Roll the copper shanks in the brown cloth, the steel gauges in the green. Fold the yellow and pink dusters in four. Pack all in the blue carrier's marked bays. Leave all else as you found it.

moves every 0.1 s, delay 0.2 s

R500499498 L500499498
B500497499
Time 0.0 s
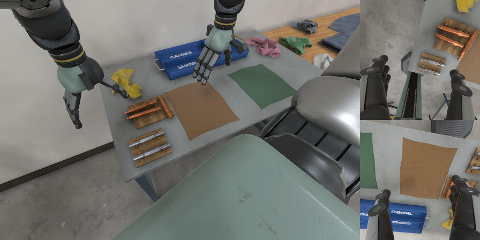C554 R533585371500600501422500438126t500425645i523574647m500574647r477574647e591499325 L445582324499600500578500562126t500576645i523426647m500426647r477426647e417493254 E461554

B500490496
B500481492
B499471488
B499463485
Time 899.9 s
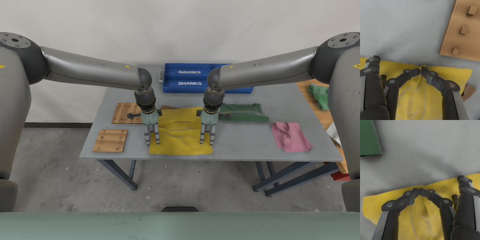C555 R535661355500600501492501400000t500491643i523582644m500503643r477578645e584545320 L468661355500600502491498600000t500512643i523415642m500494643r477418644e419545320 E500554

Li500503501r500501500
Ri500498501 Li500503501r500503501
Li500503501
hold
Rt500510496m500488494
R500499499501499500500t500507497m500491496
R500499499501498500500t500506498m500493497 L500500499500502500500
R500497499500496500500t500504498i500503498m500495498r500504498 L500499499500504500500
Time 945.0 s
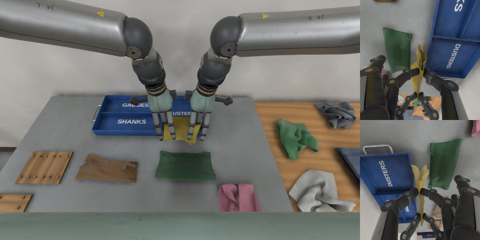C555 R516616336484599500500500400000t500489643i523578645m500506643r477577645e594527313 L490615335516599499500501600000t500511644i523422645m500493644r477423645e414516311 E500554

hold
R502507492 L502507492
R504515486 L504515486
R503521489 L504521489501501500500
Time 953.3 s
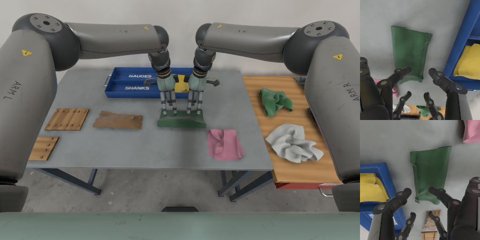C555 R517636381484599500500499400035t500472645i523601631m500526647r477602629e568542326 L491636381516599500500500600036t500528645i523398629m500474647r477398629e438539326 E500554

B489499500
hold
hold
hold
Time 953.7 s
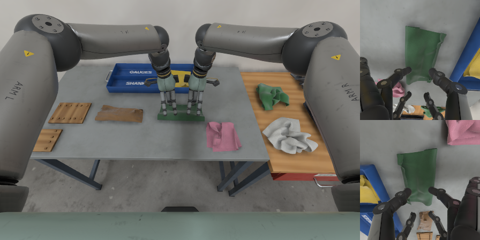C555 R517636382485599499499499400035t500472645i523601631m500526647r477602629e568542323 L492636381516599500500500600036t500528645i523397629m500474647r477398629e439539324 E500554

hold
hold
hold
hold
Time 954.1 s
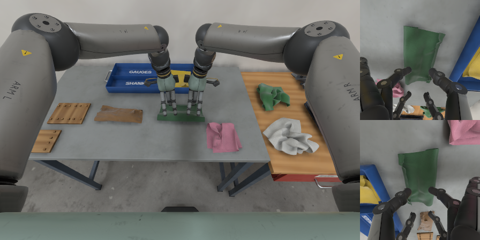C555 R517637380485599499499499400035t500472645i523601631m500526647r477602629e569542322 L492636380516599500500500600036t500528645i523397629m500474647r477398629e438538322 E500554

hold
hold
L499498498500499500500
R501499497 L499497497500497500500
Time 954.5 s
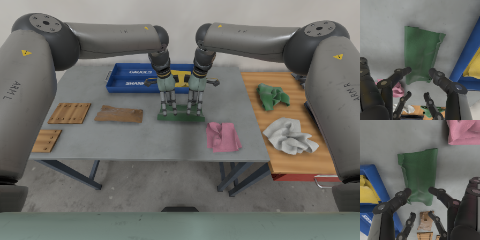C555 R517636381485599499499499400035t500472645i523601631m500526647r477602629e569542322 L491636380516599500500500600036t500528645i523398629m500474647r477398629e439538322 E500554

R502499496 L497496496499495500500
R502499496m500501500 L496495495499493500500
R502499496 L495494495499491500500
R503500496500500499500 L494493494498489500500
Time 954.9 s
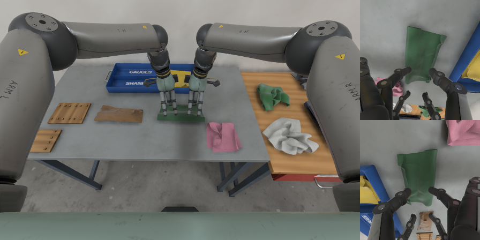C555 R517637380485599499499499400035t500472645i523601631m500526647r477602629e569542322 L491635379516599499495501600036t500528645i523398629m500474647r477398629e437538322 E500554

R504500495 L494493493498488500500
R504500494 L494492493498486500500
R505500494501500499500 L493491492497485500500
R505500494 L493490492497484499500t500499500
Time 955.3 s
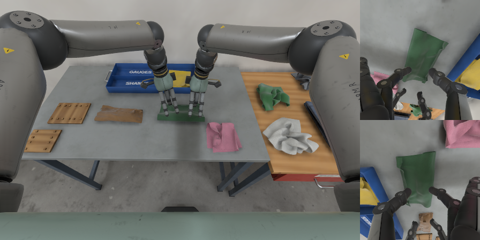C555 R519637379485599499499499400036t500472645i523601631m500526647r477602629e571541322 L488632377516599500478504597036t500528645i523398629m500474647r477398629e433537321 E500554

R505500493500499499500 L492491492497483499500
R505501493t500499500 L492491491497482500500
R505501493500500499500 L492491490497482500500
R505501493500500499500 L492490491497482500500
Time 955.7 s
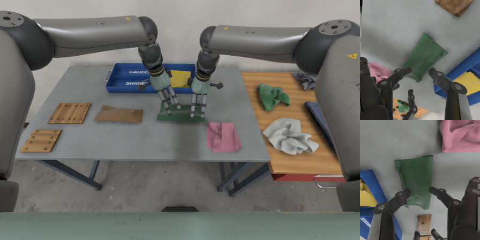C555 R521637376487599500500500400036t500472645i523601631m500526647r477602629e574541321 L485629374517599500454508588035t500527645i523398629m500474647r477398629e426537320 E500554

R506500493 L492491491497482500500
R506500494500500499500 L494491491497483500500m500501500
R506501494 L494492491497483500500
R505501494500500499500m500501500 L494492492497483499500
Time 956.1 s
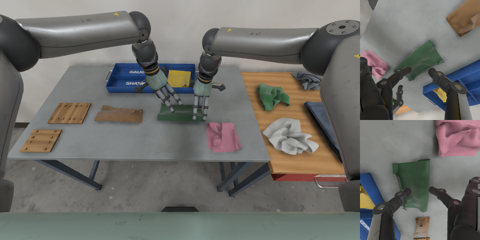C555 R523638374488599500500500400037t500472645i523601631m500526647r477602629e577541321 L482625371517599500432512572035t500527645i523397629m500474647r477398629e420537319 E500554

R505501494 L494493491495484498500
R505501494501500498500 L494493492494485496500e491501497
R506501494 L495494492494485495500
R506501493500500499500 L495494492495485495500
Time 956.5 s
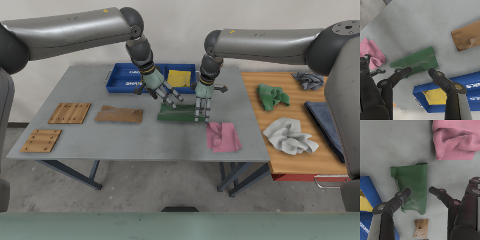C555 R526639372489599500500500400038t500472645i523601631m500527647r477602629e580541320 L479622368519598499416517552034t500527645i523397629m500475647r477398629e415538317 E500554

R506501494 L495494490494485494500
R506502494500500499500t500499500 L495494490494484494500
R506502494500500498500 L495494491494484494500
R506502493 L495494491494484494500
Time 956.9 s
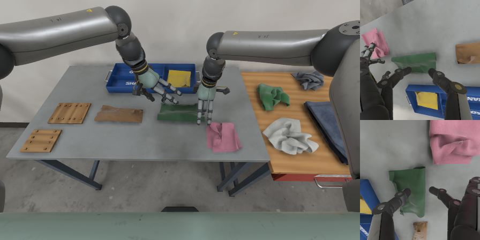C555 R528640370491600500500500400038t500472645i523601631m500527647r477602629e582540320 L477619364528596496409528529034t500527645i523397629m500475647r477398629e407539315 E500554

R506502493500500499500 L495494491493483494500
R507503493500500499500 L495494491493483494500
R507503494500500499500 L496494490493483494500
R506502494500500499500 L496494490494484494500
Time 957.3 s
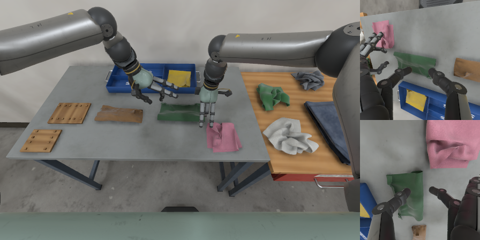C555 R531641368493600500500500400039t500471645i523601631m500527647r477602629e584541319 L475617361538593495407538502034t500527645i523397629m500475647r477398629e399543311 E500554

R506502494500500498500 L496495490494484494500
R506503493 L496496490493483494500
R505503494 L496496490493483494500e484508487
R506502494500500499500t500499500m500501500 L496496491494485494500e484505487
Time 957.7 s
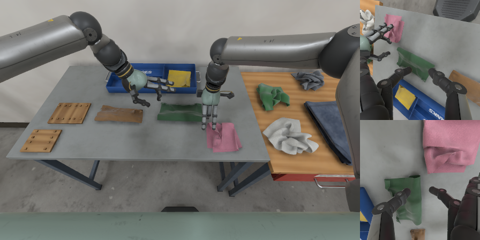C555 R533643365495600500500500400039t500471645i523601631m500527647r477602629e586541319 L473615357547588497414545475034t500527645i523397629m500475647r477398629e390547305 E500554

R506502494 L497497491492486493500
R505503494500500499500 L497497490490487491500
R505503494501500499500 L496497489489488490500
R505503494501500499500 L495497489489489490500
